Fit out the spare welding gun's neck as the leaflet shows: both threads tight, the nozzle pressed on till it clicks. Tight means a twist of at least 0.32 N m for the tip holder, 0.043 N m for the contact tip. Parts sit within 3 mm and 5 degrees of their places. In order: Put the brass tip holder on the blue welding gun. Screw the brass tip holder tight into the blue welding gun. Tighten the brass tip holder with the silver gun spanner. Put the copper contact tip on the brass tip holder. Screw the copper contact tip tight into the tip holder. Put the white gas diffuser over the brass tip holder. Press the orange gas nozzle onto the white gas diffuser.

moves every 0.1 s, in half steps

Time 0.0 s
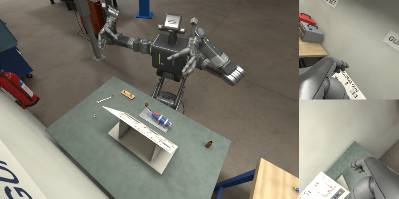C552 R435620455542533415413540472096t515488623i521606624m504606625r487607622l472604602e413658542 L531603382417531454452504588096t515512623i521394624m504394625r487393622l472396602e618634399

R503498500 L503498500
R504494502 L504494502
R504484502e500490500 L504484505e485502494
R504470505498500501500e501476502 L504470505498500501500e477496490
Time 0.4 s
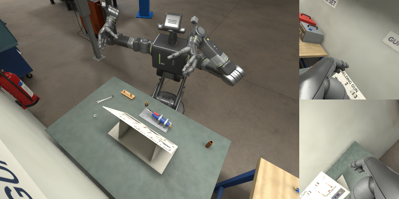C552 R436618455542533415413540472096t515488623i521606624m504606625r487607622l472604602e413657542 L531601382417531454453504588096t515512623i521394624m504394625r487393622l472396602e617633399

R504458505e501464502 L504458505e475490494
R504450505e498462484 L505448504e475480497
R504452502e497464482 L504454502e479480499
R502460499e501466492 L503462500e486480501
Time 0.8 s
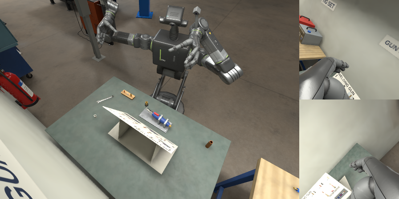C552 R436609456542532415412539472096t515488623i521606624m504606625r487607622l472604602e412650540 L532592383417530453453505588096t515512623i521394624m504394625r487393622l472396602e612630398

R503466498e503468500 L502466499e490480500
R503460500e502464503 L503462500e490476503
R503456500e504458502 L503456500e491470504
R503454500e504456502 L503456500e489470506
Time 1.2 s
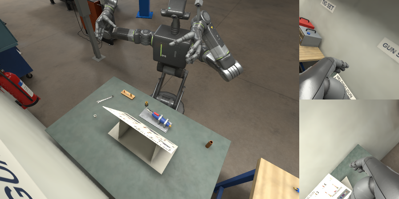C552 R436601456542532415412539472096t515488623i521606624m504606625r487607622l472604602e413642540 L532584383417531453452505588096t515512623i521394624m504394625r487393622l472396602e610625399

R504460499e505460506 L502462499e491474504
R502462499e504462505 L502464499e490476503
R502466499e504466505 L503466498e492476503
R502462499e501464502 L502464499e491474502
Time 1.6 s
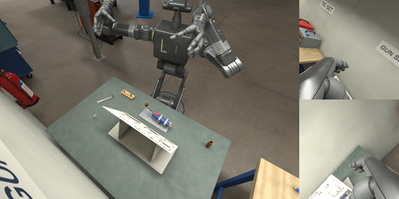C552 R436594456542532415412539472096t515488623i521606624m504606625r487607622l472604602e414634540 L532577383417531453452505588096t515512623i521394624m504394625r487393622l472396602e608620400

R502458499e503460500 L502460499e490472503
R502454499e504456502 L502456499e487470503
R502452499e503452500 L502452496e485468504
R503458498e503458500 L502458496e487472503
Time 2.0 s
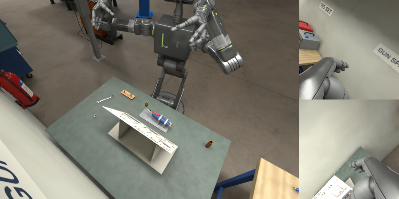C552 R436585456542532415412539472096t515488623i521606624m504606625r487607622l472604602e414626541 L531568382417531453453505588096t515512623i521394624m504394625r487393622l472396602e605614401

R503464498e503464500 L503466498e487476503
R503468498e501468502 L503468498e486478501
R502462499e502464499 L502464499e483476501
R502456499e502456499 L502458499e477474500
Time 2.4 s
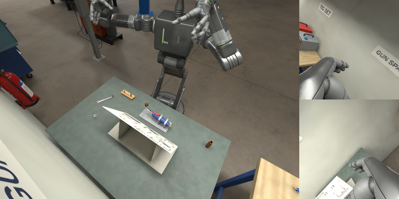C552 R436578456542532415412539472096t515488623i521606624m504606625r487607622l472604602e414619540 L531561382417531453453505588096t515512623i521394624m504394625r487393622l472396602e602609401

R500458497e502454506 L502460499e476476501
R503466498e503460510 L500468497e474484499
R503478498502500499500e502474509 L503480498e472496499
Re500488503 L503492498502500499500e472506499
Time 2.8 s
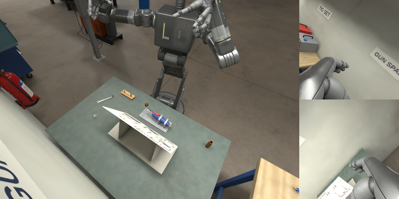C552 R435572455542533415413540472096t515488623i521606624m504606625r487607622l472604602e415611542 L531555382417531454453505588096t515512623i521394624m504394625r487393622l472396602e597606401

L504498499
hold
hold
hold
R504496502
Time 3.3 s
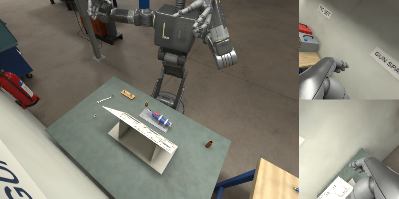C552 R435573455542533415413540472096t515488623i521606624m504606625r487607622l472604602e415611542 L531555382417532454453504588096t515512623i521394624m504394625r487393622l472396602e595607401

L503498500 B504503500
B513511500
B525522500
L508504481501500502500 B535531500
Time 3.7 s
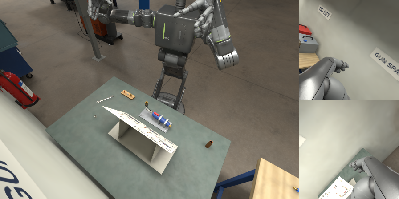C552 R436572452542532415413540472096t515488623i521606624m504606625r487607622l472604602e417611535 L532554378417531453453505588096t515512623i521394624m504394625r487393622l472396602e597607395

B542536501
L505504484 B543537501
B539533500
B529525500
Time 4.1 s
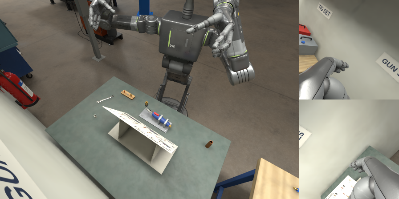C552 R445573425542534416413540472096t515488623i521606624m504606625r487607622l472604602e423611513 L541556351417531454452503588096t515512623i521394624m504394625r487393622l472396602e604607373

B517515500
hold
hold
hold
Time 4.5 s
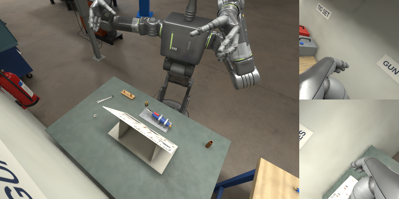C552 R446572422542533415413540472096t515488623i521606624m504606625r487607622l472604602e425611510 L542555349417531454453504588096t515512623i521394624m504394625r487393622l472396602e605606367

hold
hold
hold
hold
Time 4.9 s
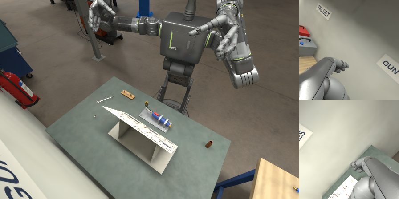C552 R445573421542533416413540472096t515488623i521606624m504606625r487607622l472604602e425611508 L541555348417531454452504588096t515512623i521394624m504394625r487393622l472396602e605607368

hold
hold
hold
hold
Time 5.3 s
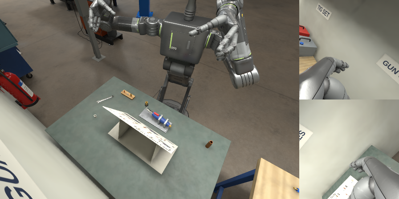C552 R445572422542533416413540472096t515488623i521606624m504606625r487607622l472604602e425611508 L541555348417531454452504588096t515512623i521394624m504394625r487393622l472396602e605607367

Rr500499500
Ri501500500m501500500r500482501l500495503
Ri502500500r501452490l503467506
Ri502500500m502500500r502439461l507440489
